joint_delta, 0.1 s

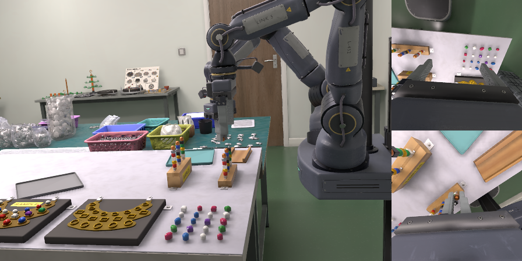R joints -23 42 17 93 -31 63 -90, 428 23 974, 0 0 -100, -57 -82 0, 12. L joints -6 0 -14 104 -21 73 -2, 363 330 1079, 0 0 -100, 0 100 0, 110. Torso joints 525. Base. Camera 208 1390 1297, 22 -95 -21, -98 -20 -8

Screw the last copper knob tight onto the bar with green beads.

R494508523504488504445488 B500500500
